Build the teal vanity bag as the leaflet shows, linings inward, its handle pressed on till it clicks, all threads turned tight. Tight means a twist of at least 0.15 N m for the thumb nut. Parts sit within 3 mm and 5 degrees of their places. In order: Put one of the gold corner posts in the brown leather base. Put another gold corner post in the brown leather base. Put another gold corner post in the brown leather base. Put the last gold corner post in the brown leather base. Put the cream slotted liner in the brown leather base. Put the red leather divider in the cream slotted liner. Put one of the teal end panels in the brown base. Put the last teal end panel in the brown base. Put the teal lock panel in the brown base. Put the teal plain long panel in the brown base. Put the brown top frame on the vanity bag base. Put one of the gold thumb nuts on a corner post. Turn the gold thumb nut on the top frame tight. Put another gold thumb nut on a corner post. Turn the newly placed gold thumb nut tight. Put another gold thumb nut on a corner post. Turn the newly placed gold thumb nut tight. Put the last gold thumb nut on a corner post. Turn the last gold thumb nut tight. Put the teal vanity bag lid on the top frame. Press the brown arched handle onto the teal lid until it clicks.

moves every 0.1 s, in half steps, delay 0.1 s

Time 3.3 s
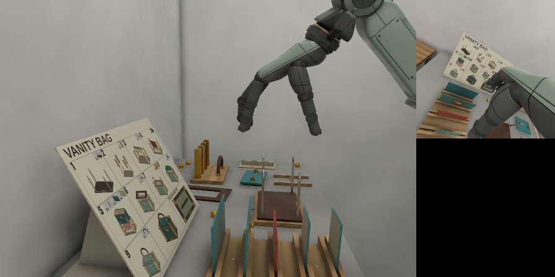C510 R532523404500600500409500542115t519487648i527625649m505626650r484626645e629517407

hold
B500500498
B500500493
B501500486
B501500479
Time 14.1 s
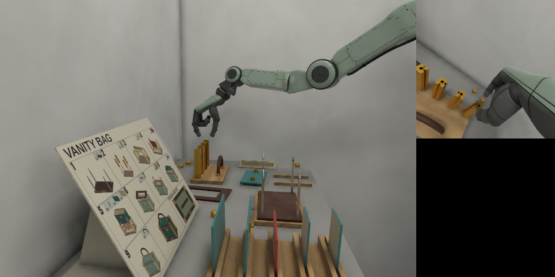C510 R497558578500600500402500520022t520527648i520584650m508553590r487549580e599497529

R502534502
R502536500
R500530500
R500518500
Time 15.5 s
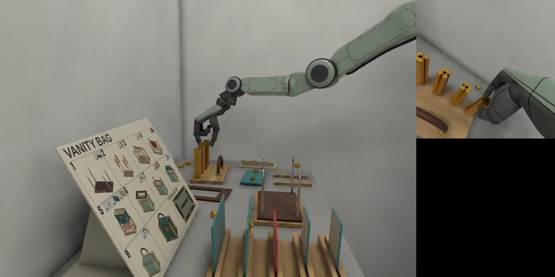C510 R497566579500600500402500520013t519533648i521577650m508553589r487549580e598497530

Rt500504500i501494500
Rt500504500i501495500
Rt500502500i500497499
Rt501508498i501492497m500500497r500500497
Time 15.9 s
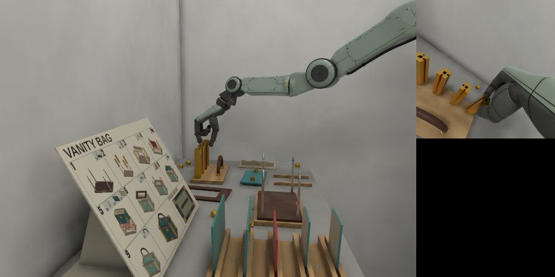C510 R497566579500600500402500520009t519535649i521573651m508553589r487549580e598497530

Rt502514496i502487495m500500496r500500496
R500498500t501515495i502486495
R500486500t501516495i502485495m500500496r500500497
R500472500m500500496r500500497
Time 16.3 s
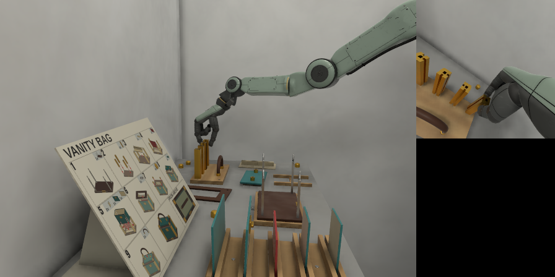C510 R497565579500600500402500520007t519536648i521572650m508553585r487549576e599497530

R500452500t502515496m500500496r500500497
R502438498m500500496r500501497
R511438484m500500496r500501497
R524448467
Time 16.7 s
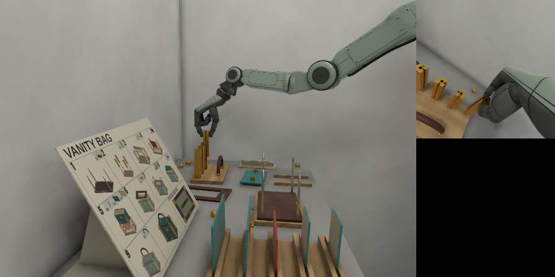C510 R498553577500600500402499520007t519536648i521572650m508553580r487550572e600500528

R533456457m500500497r500501497
R537462450
R538468444m500501497r500501497
R543468437
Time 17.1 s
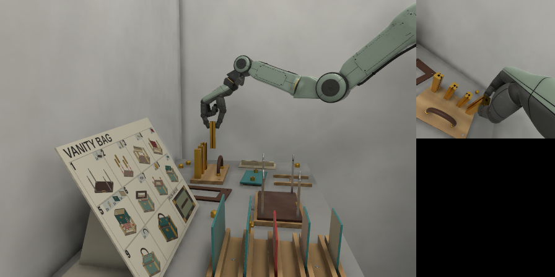C510 R505545568499600501402499521007t519536648i521572650m508553577r487551569e605508523

R550464430
R555462423
R558464418
R560468417
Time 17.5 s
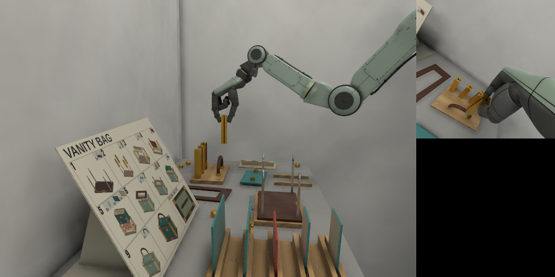C510 R518535550499600501402499521007t519536648i521572650m508554575r487551567e615520512

R560472417
R559476416
R561480415
R561484415
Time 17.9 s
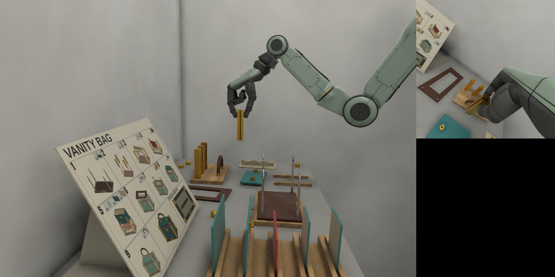C510 R531530532499600501402499521007t519536648i521572650m508554575r487551567e623528503

R561490413
R561496413
R561500413
R563504413
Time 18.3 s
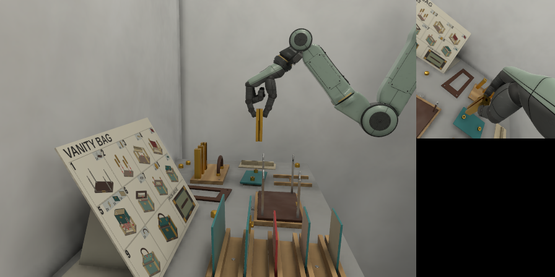C510 R545528513499600501402499521007t519536648i521572650m508554575r487551567e633533494

R563506413
R559510415
R558512418
R547510434
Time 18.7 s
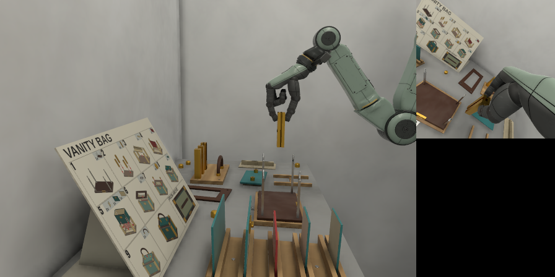C510 R559530494499600501402499521007t519536648i521572650m508554575r487551567e645538486

R530508456
R514504477
R505502493
hold
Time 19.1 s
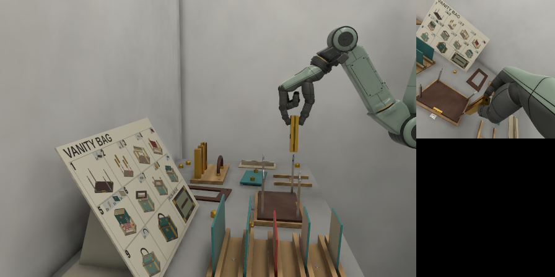C510 R563531488499600500402499521007t519536648i521572650m508554575r487551567e650539484

hold
hold
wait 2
R500502500
R502506500498500502500
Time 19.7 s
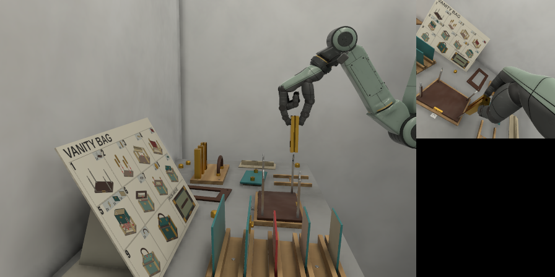C510 R563531488500600500402500520007t519536648i521572650m508554575r487551567e650539484

R504506499
R504506499
R502508500
R500510500t503515496i502486496r500501500
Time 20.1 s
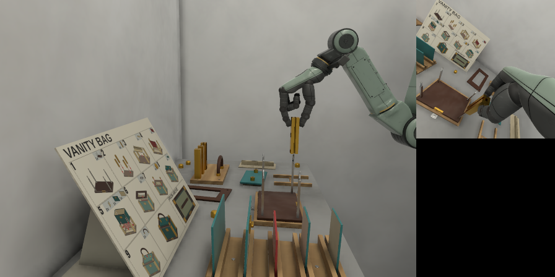C510 R564532488499600499402499520007t519536648i521572650m508554575r487551567e652539484

R500510500
R500508500
R500504500
hold
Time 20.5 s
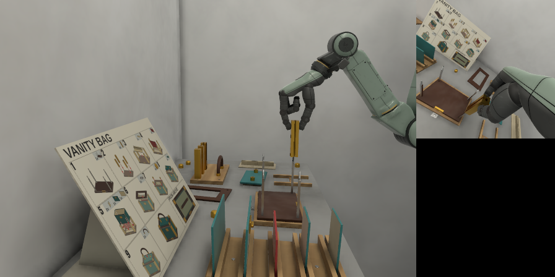C510 R563534488499600499402499520007t520536648i521572650m508554575r487552567e654539484

hold
R500508500
R502518500
R502534500
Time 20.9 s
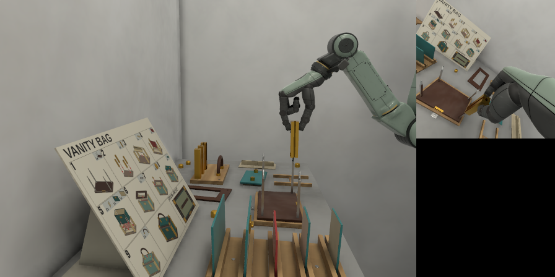C510 R563536488499600499402499520007t520536648i521572650m508554575r487552567e656540483

R500546500
R500554500
R500560500
R502560500
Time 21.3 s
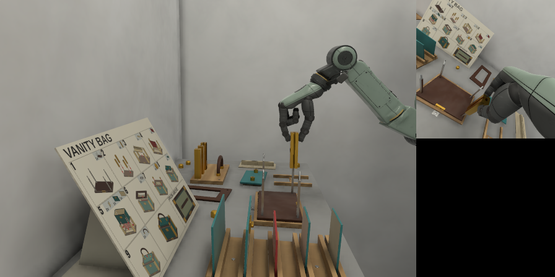C510 R563545488499600499402499520007t520537648i521572650m508554575r487552567e663540483

R502560500
R500556500
R500550500
R500536500
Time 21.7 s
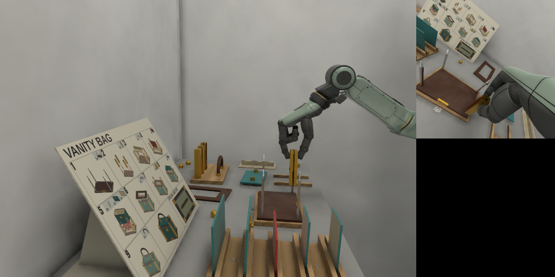C510 R563560488499600499402499520007t520536648i521572650m508554575r487552567e672540483

R500524500
hold
R502502500
hold
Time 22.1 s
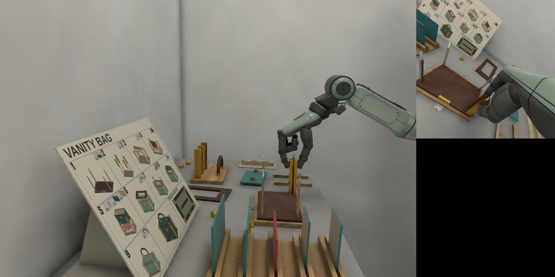C510 R563564488499600499402499520007t520536648i521572650m508554575r487552567e674540483

hold
Rt501511497i502489496
Rt500504499i500496499
Rt500499500i500501500
hold
Rt500499500i500501500
hold
Rt500497500i499503500
Rt500493500i499509499m500498503r500498503
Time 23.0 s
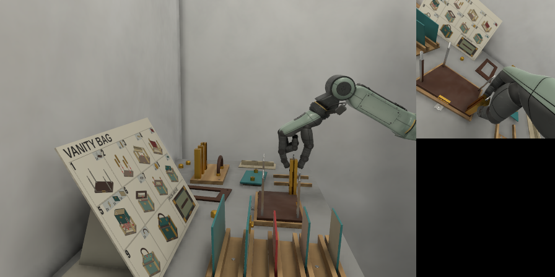C510 R564564488499600499402499520011t520534649i521574651m508554575r487552567e674540483

Rt500491500i499511499m500499505r500497507
Rt500494500i499508500m500499510r500497508
Rt500499500m500500510r500499507
Rr500500505
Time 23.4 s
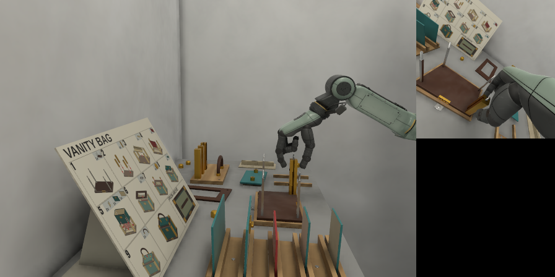C510 R564564488499600499402499520023t520526648i520585650m508552583r487549575e674540483

Ri500499500r500500504
R500492500m500500502
R500482500
R500466500
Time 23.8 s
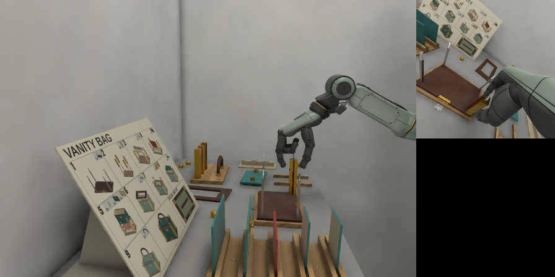C510 R564563488499600499402499520022t520527649i520585650m508552588r487549579e674540483

R498452500
R498438500
R496434503500500500500
R481446516
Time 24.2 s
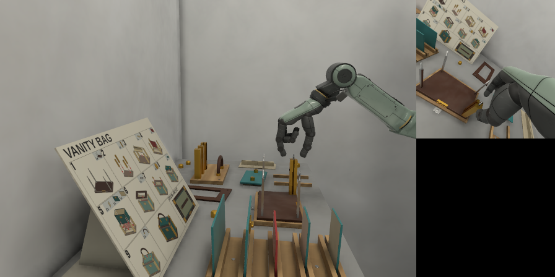C510 R563551488498600499402498520022t520527649i520585650m508552589r487549580e666540483

R460466534
R437488553
R423504565
R418510571
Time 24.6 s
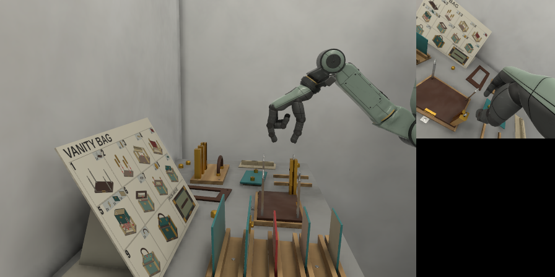C510 R553545496499600499402499520022t520527649i520585650m508552589r487549580e651539486

R416512571
R416512571
R418512571
R417512569502502500500
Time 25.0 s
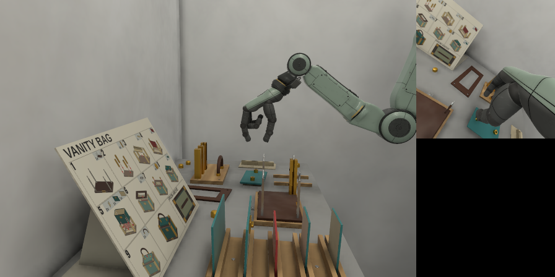C510 R534548512499600499402500520022t520527649i520585650m508552589r487549580e634534493

R415512569
R415512569
R418512571
R418512571
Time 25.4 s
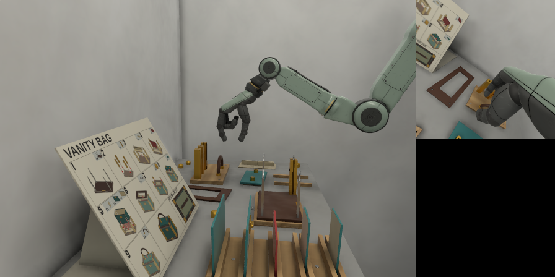C510 R516551528501600499402501521022t520527649i520585650m508552589r487549580e618526501

R417512569
R420512564
R428512560
R445508545
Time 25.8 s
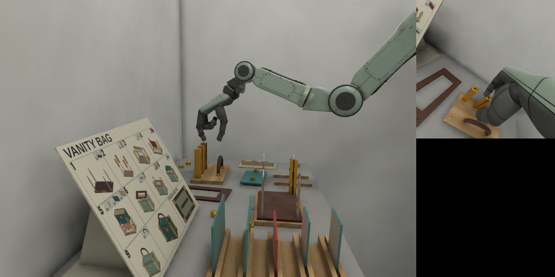C510 R498553543501600499402501521022t520527649i520585650m508552589r487549580e604513510

R465506529
R483504516
hold
hold
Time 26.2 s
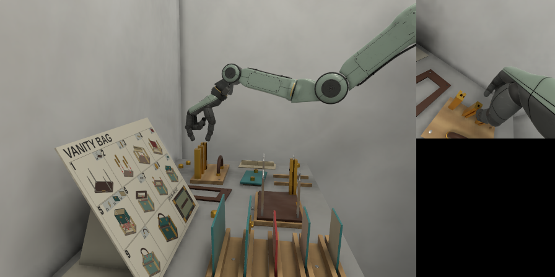C510 R491554548500600499402501521022t520527649i520585650m508552589r487549580e600508513

R500502498
hold
hold
hold
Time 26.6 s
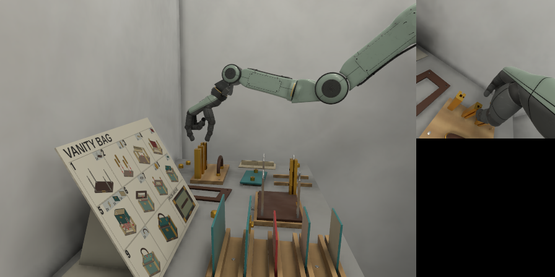C510 R491554548500600500402500521022t520527649i520585650m508552589r487549580e600508513

R502514500
R502528500500498498500
R502534500
R500532500
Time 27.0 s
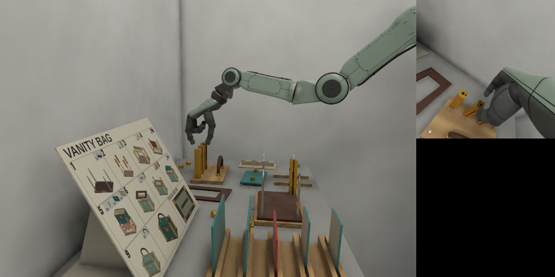C510 R491558548501600500402501520022t520527649i520585650m508552589r487549580e600509513

R500534500
R500530500
R500518500
hold
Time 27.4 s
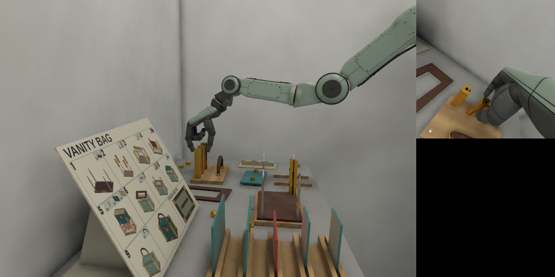C510 R491566548501600499402501520022t520527649i520585650m508552589r487549580e600509513

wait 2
Rt499501500i500497500
Rt500504500i501494500
hold
Rt500504500i501494500
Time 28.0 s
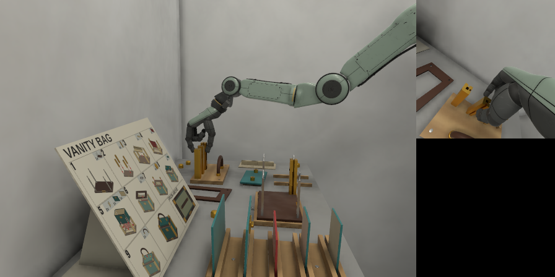C510 R491565548501600500402501520018t520529649i520581650m508552589r487549580e600509513

Rt500504500i500494500
Ri500494500
Rt500504500i501494500
Rt500504500i501494500
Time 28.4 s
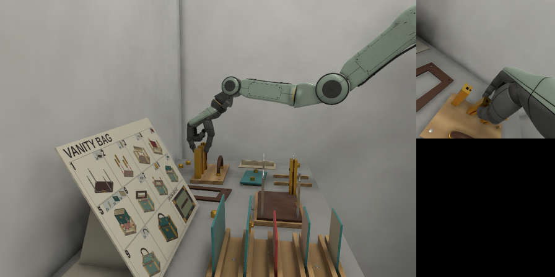C510 R491565548500600500402501520010t520534649i521574650m508552589r487549580e600509513

Rt500499500i501496500
Rt500505499i500494498r500500499
Rt501511497i502489496m500500497r500500496
Rt501517495i502486494m500500496
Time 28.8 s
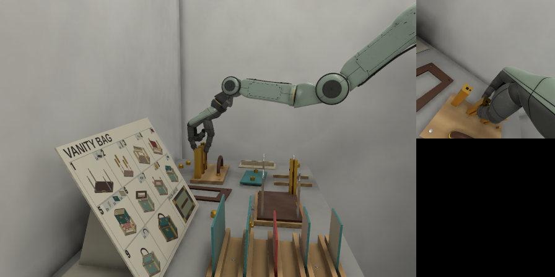C510 R491565548500600500402501520009t520534649i521571650m508552589r487549579e600509513

R500498500i502487495r500500496
R500488500t501516496i502486495m500500496r500500497
R502472500m500500496r500500497
R505454495t502515496m500500496r500501497
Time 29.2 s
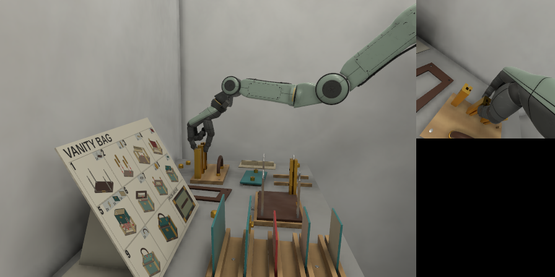C510 R491565548500600500402501520007t519536648i521571650m508552585r487549574e600509513

R512442488m500500496r500501497
R527446469
R543456449m500500496r500501497
R553458437500500500500
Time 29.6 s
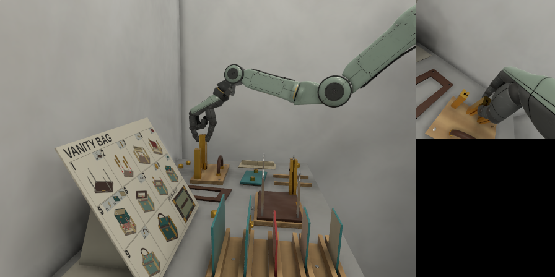C510 R496552543500600500402500520007t520536648i521571650m508553579r487550571e605514509

R556454430
R558452428m500501498r500501498
R559454426
R557456424
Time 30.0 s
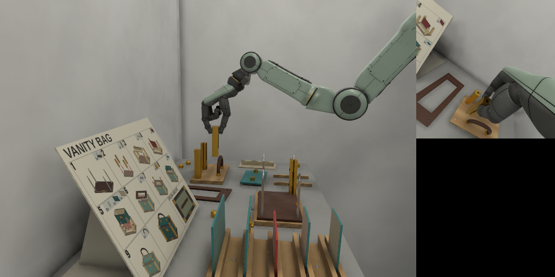C510 R508542528499600500402499520007t520536648i521571650m509553576r487551568e614523501

R557456422
R554458421
R551462417
R549466413
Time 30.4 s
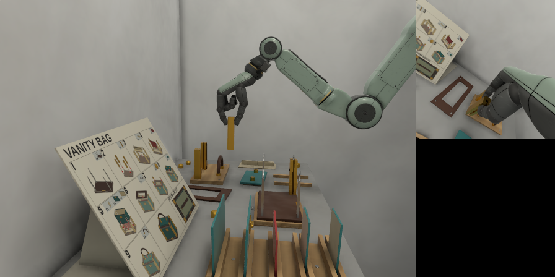C510 R519533513499600500402499521007t520536648i521571650m509554576r487551567e618526495

R546468410
R541474407
R535480404
R530488401
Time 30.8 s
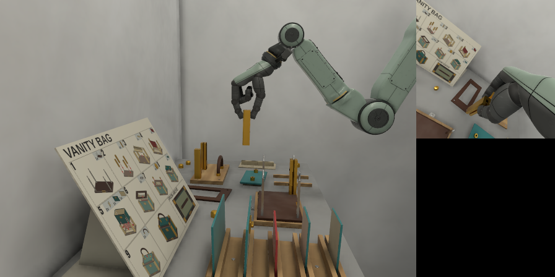C510 R530526491499600500402499521007t520536648i521571650m509554576r487551567e622529484

R521496398
R513504396
R505512395
R499518400
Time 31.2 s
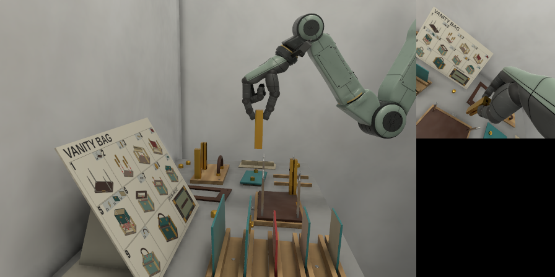C510 R534525468500600500402500521007t520536648i521571650m509554576r487551567e624530475

R494522403
R493520422
R496516446
R497508472
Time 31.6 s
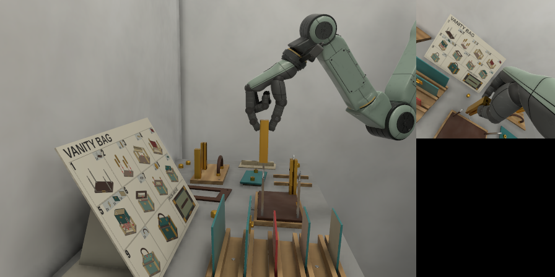C510 R533530450500600501402500520007t520536648i521571650m509554576r487551567e625530469

R499502492
hold
R502500502
hold
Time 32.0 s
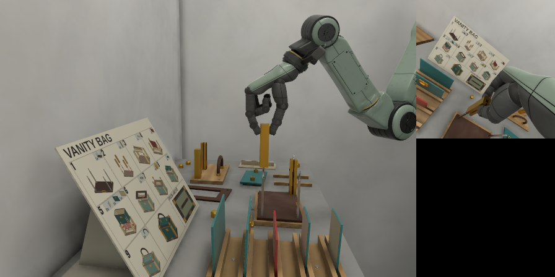C510 R533531447500600500402500520007t520536648i521571650m509554576r487551567e625529467

hold
hold
R498502500
R498506500
